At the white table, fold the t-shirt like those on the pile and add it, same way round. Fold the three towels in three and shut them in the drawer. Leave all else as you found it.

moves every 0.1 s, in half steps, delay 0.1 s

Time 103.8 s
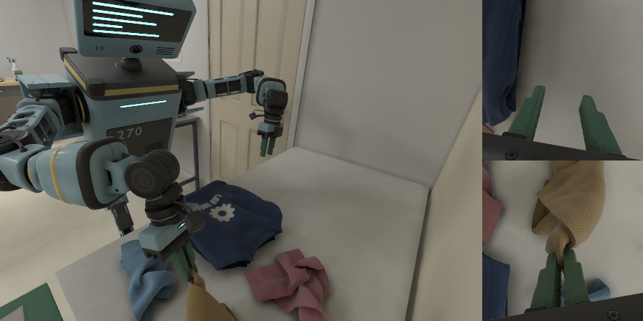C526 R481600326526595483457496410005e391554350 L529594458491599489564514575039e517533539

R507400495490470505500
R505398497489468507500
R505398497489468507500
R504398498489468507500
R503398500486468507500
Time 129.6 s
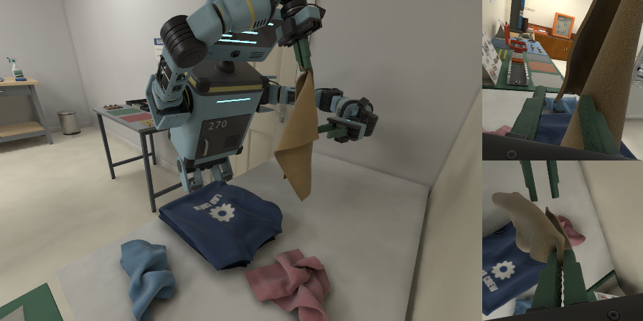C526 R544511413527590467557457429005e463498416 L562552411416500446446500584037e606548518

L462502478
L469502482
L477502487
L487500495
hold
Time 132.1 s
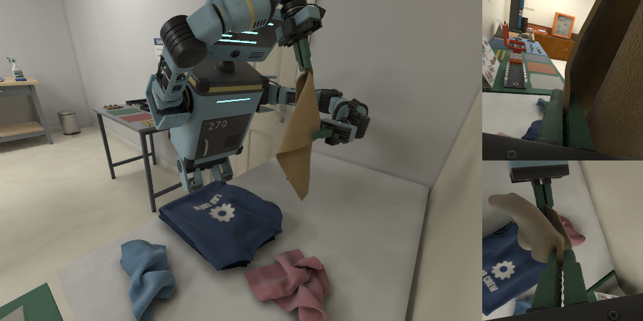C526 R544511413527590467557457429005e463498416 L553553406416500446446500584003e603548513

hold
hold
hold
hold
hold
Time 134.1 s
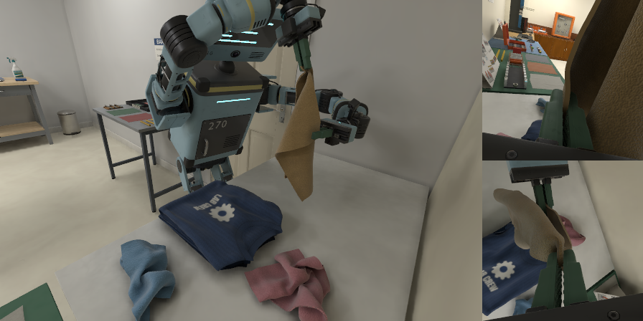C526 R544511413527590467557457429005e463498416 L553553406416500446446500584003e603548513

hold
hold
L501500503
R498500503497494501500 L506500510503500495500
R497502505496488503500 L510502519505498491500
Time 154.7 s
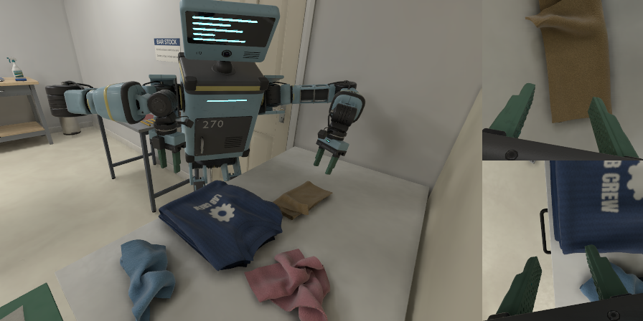C526 R445594418500600500588500452050e369542426 L583601446481598493463500593060e621539522

R483500480500534500500
R478502477500542500497
R474502475500548500500
R475504473500552500500
R473504472500554500500
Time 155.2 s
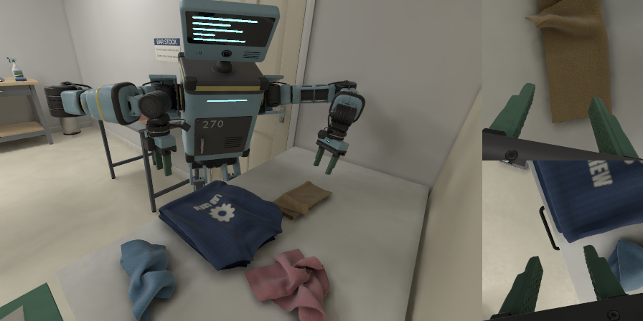C526 R441594413500600500568500426047e365543429 L583601446481598493463500593060e621539522

R472506474500554500497
R470506476500552500500
R470506478500552500500e482498517
R471508480500554502500e487496514
R471508484500554502497
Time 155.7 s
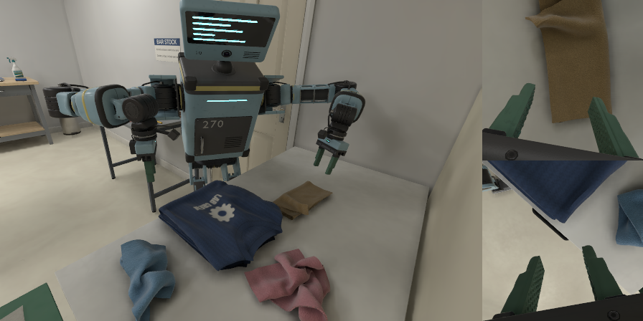C526 R433595406500600500524500403044e361544433 L583601446481598493463500593060e621539522

R470510488500552500500
R471512492500552500500
R472510497500552500500
R471510501500552500497
R473512505500552498500
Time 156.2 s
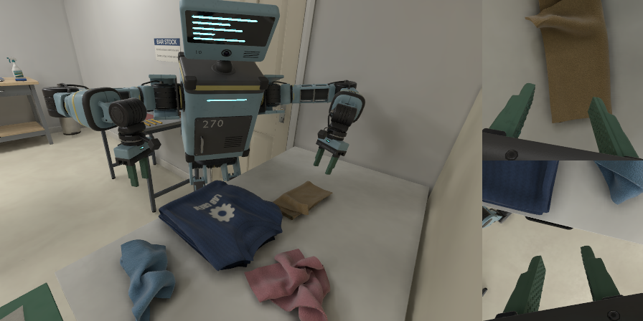C526 R425598403500600500474500404041e356545438 L583601446481598493463500593060e621539522

R472516509501554496500
R472518509503552496500
R470518508505552495500
R472520509505552493500
R471522511506552491497
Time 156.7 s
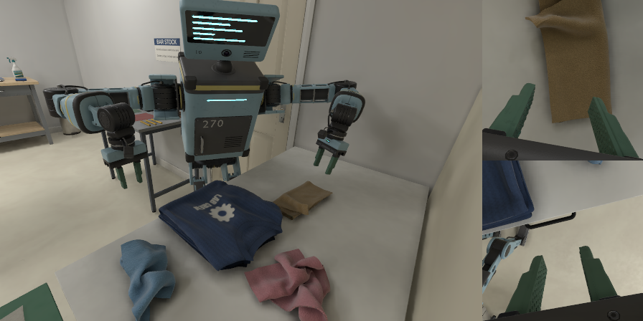C526 R417602405503600501431503428038e350547446 L583601446481598493463500593060e621539522

R471524511506552491500
R472524509504552489497
R472528509505550487500
R472530509507550487500
R474532507507550485500e483506546
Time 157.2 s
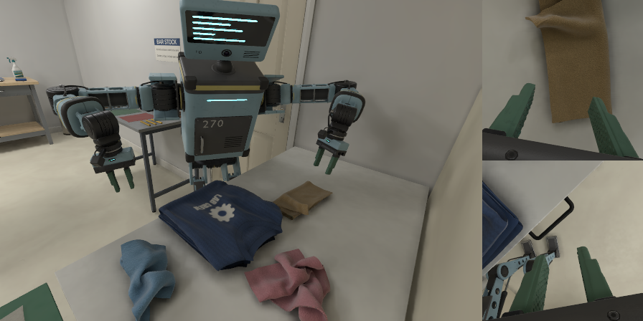C526 R410609408515599502406515469033e344548457 L583601446481598493463500593060e621539522

R476536506505550483500e483508548
R476542506506548481500e485508548 Le498506500
R481548504505546476497e485502544
R491562502504540470500e487502534
R501576504503534464500e493504523
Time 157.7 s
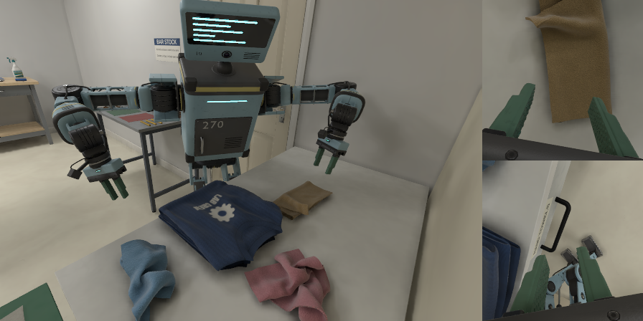C526 R404620410532595498406532515030e340550469 L583601446481598493463500593060e621540522

R511580508501528462500e496506509
R515580515499522463500e498506500
R517572518498514469500e503508486
R517562518497510475500e505512483 Le498504500
R517552516498510477497
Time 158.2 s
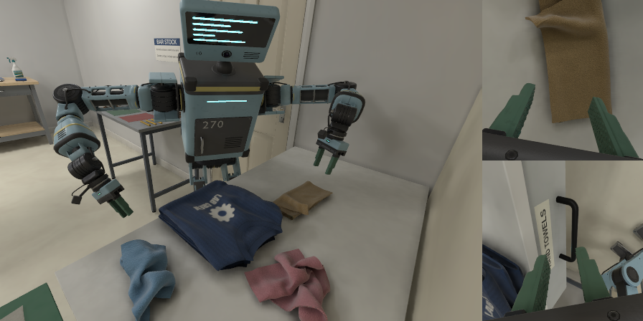C526 R407640413559580489428559536030e339551471 L583601446481598493463500593060e621540522

R514540511498508481497
R511532508499504485500
R509526506498504487500
R509526508498504489500
R509526508498504489500e516500462
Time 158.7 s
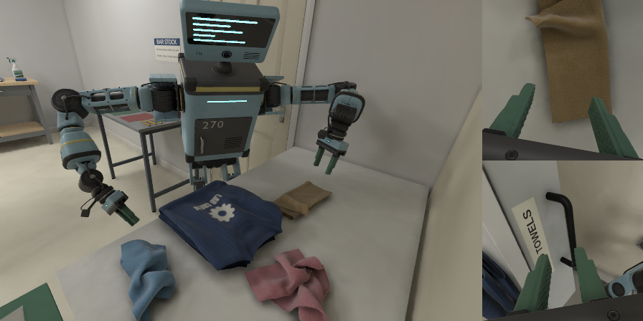C526 R410651416571569484441570540027e341554465 L583601446481598493463500593060e621540522

R511528508498504487500e519502453
R509530506498504487500
R509526504498504489500
R506512501
hold
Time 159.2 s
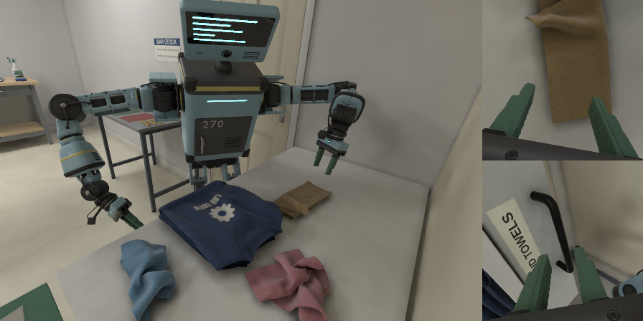C526 R413658418577561480450576541027e346556454 L583601446481598493463500593060e621540522

hold
hold
hold
R509504498
R515512497
R524518494e514520480
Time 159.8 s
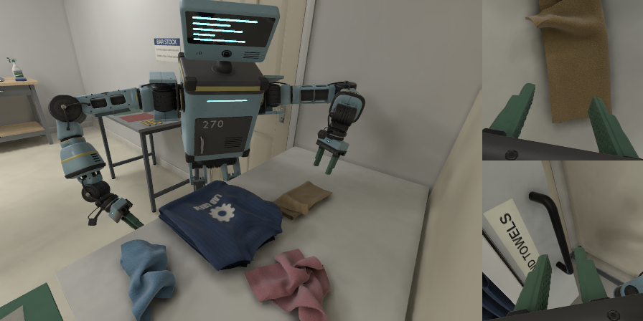C526 R413659418577560480451577541027e347557453 L583601446481598493463500593060e621540522

R530524492e514522482
R532526492e516526481
R534526492e518528479
R534524492e518530483
R533524490e514528489
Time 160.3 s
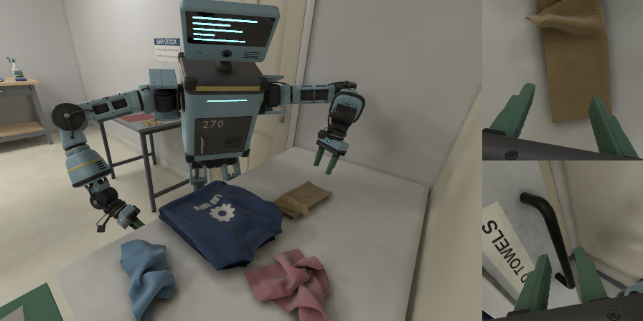C526 R421665416577560480451577541027e351563447 L583601446481598493463500593060e621540522

R526520493502502500500
R517514495
R509506498
R502502500
hold
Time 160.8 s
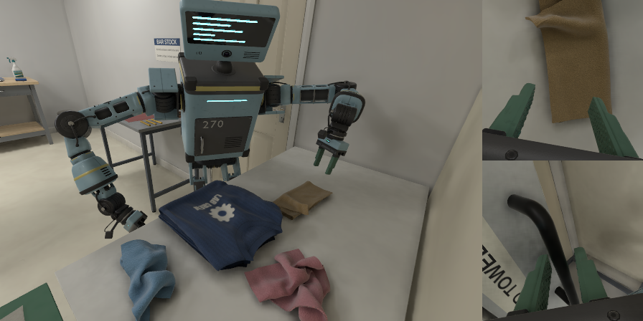C526 R427670414577560480451576542027e354568445 L583601446481598493463500593060e621540522

R500500500500500500473
R500500500
hold
hold
hold
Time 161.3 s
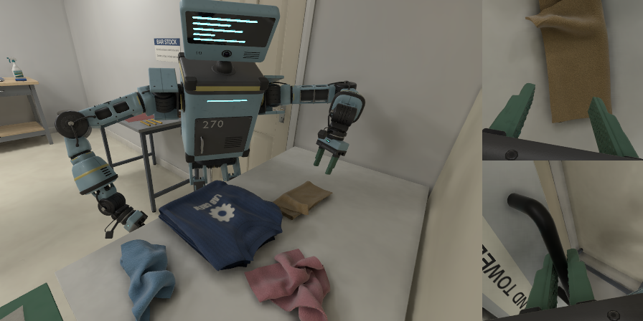C526 R427669414577561480451577542012e354568445 L583601446481598493463500593060e621540522

hold
R495500503
R488500508
R480500517
R471500523
R466500528
R463500532
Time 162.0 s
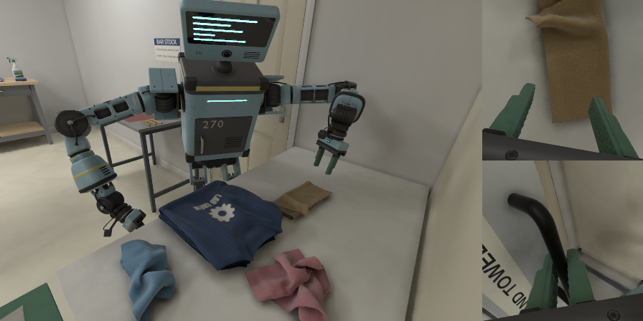C526 R424669417577561480451577541012e352567447 L583601446481598493463500593060e621540522

R461500531
R461500531
R463500532
R463502532
R463502532
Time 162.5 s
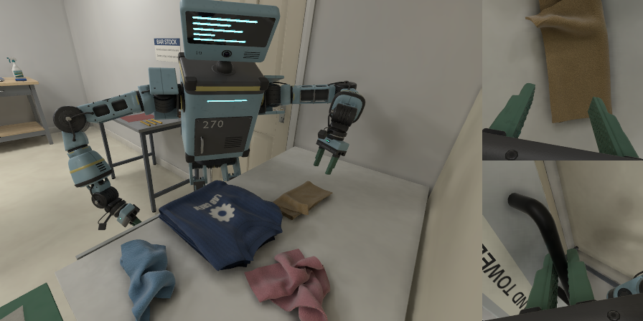C526 R415669425577560480451577541012e348565452 L583601446481598493463500593060e621540522

R461502531
R463502532
R463502532
R463502532
R463502532
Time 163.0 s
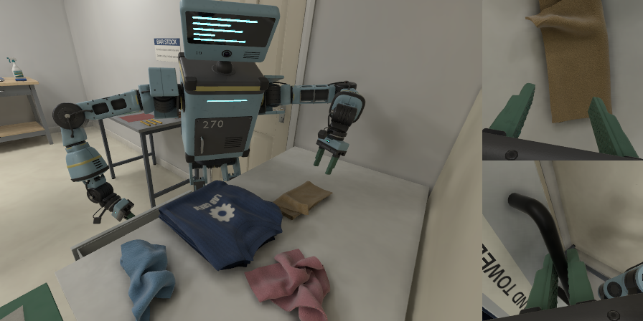C526 R405669433577560480451577541012e346562456 L583601446481598493463500593060e621540522

R463502532
R463502532
R463502533
R463502533502500500500
R463502533
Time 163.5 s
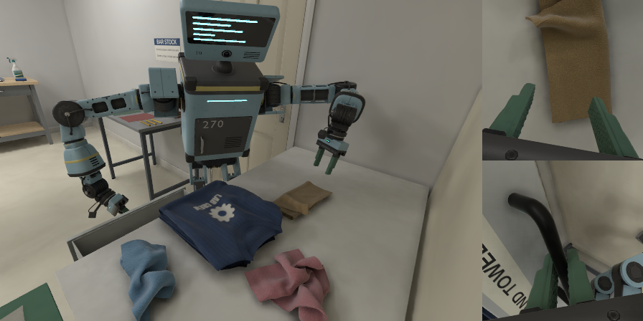C526 R396669441577560479451577541012e344560460 L583601446481598493463500593060e621540522

R463502532
R466502530
R468502528
R470502527
R475502522
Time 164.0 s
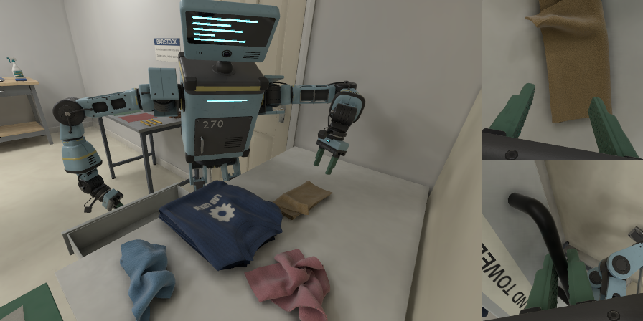C526 R387669448577560479451577541012e343559462 L583601446481598493463500593060e621540522

R485502515
hold
hold
hold
R497502504
R495502507
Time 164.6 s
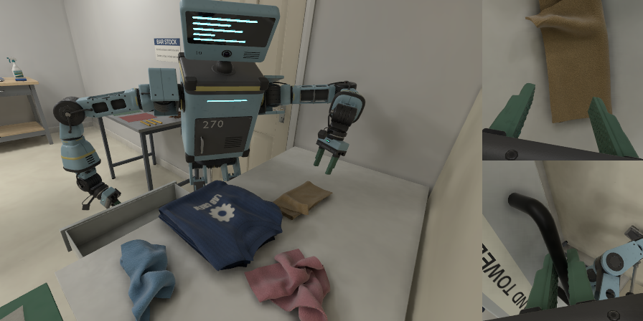C526 R383669451577560479451577541012e343559462 L583601446481598493463500593060e621540522

R492502509
R492502509
R490502510
R490502510
R490502510
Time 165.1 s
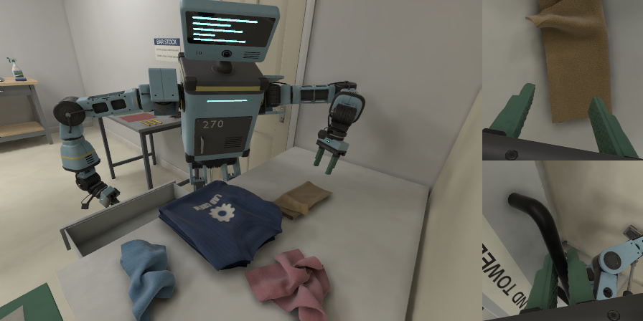C526 R381669453577560480451577541012e343559462 L583601446481598493463500593060e621540522

R492502509
R490502508
R490502510
R490502510
R490502510
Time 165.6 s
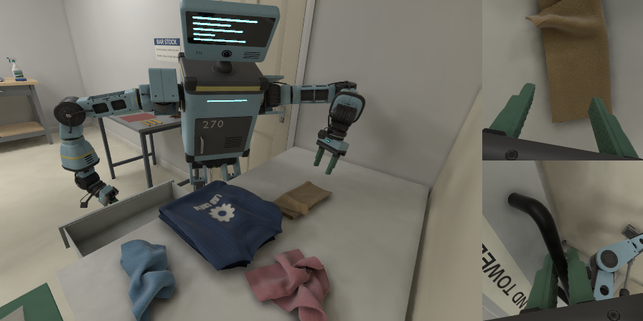C526 R379669455577560480451577541012e343559463 L583601446481598493463500593060e621540522

R490502510
R490502508
R492502509
R492502509
R490502510
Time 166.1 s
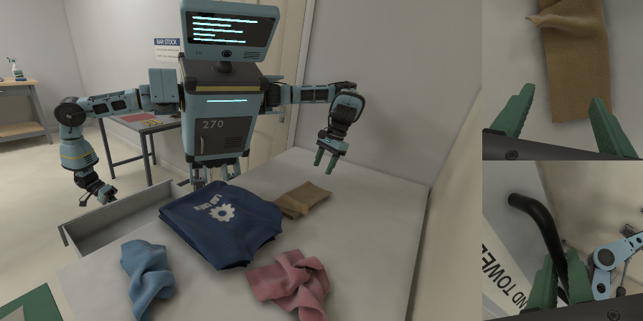C526 R376669457577560480451577541012e343560463 L583601446481598493463500593060e621540522

R490502510
R490502510
R492502509
R492502509
R492502509
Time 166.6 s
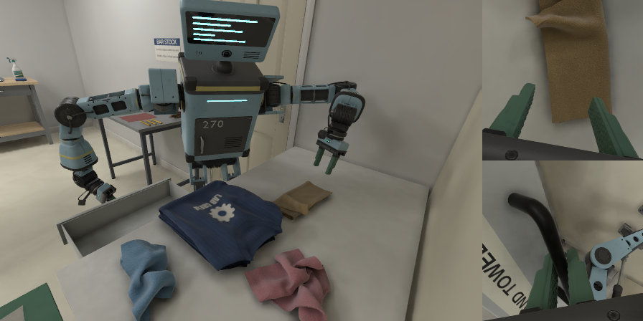C526 R374669459577560480451577541012e343560463 L583601446481598493463500593060e621540522

R492502511
R490502510
R490502510
R492502509
R492502509
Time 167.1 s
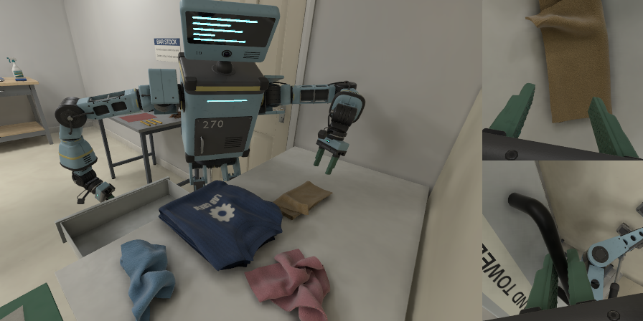C526 R372669461577560480451577541012e343561463 L583601446481598493463500593060e621540522

R492502511500500500500
R490502510
R492502511
R492502509
R492502509
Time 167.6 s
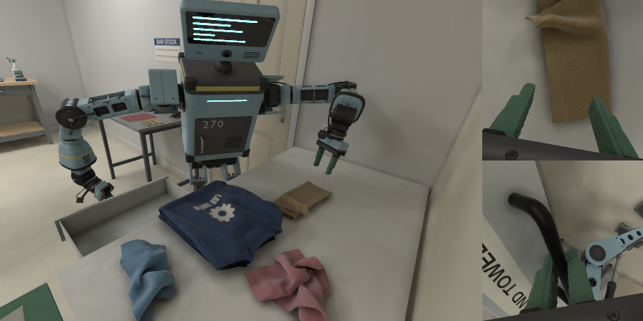C526 R369669463577560479451577541012e343561463 L583601446481598493463500593060e621540522

R492502511
R492502511
R492502511
R492502511
R492502511
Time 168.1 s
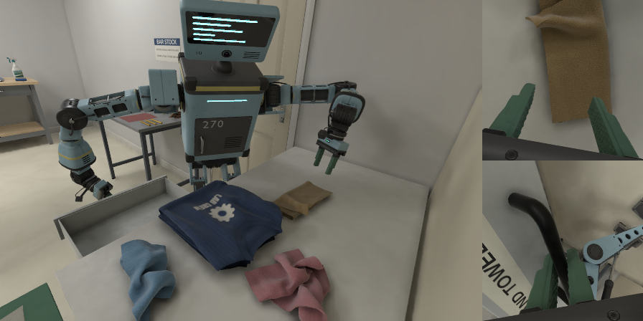C526 R367669465577560479451577541012e343562463 L583601446481598493463500593060e621540522

R492502509
R492502509
R492502511
R490502510e499502506
R492502511e496502511
